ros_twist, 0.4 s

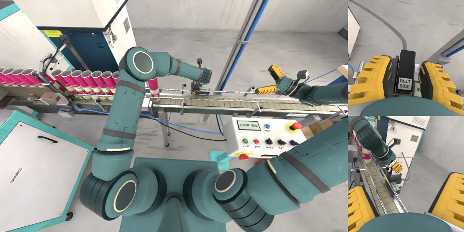R 531 -394 275, 56 82 -7, 77 -49 42, 87. L 694 -120 131, 74 0 -67, 0 -100 0, 41. Camera 77 4 657, 51 3 -86, 5 -100 0

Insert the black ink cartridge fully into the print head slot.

right_twist: {linear: {x: 0.000, y: 0.000, z: 0.000}, angular: {x: 0.00, y: 0.00, z: 0.00}}
right_gripper: {position: 0.087}
left_twist: {linear: {x: -0.005, y: 0.000, z: 0.005}, angular: {x: 0.00, y: 0.00, z: 0.00}}
left_gripper: {position: 0.061}
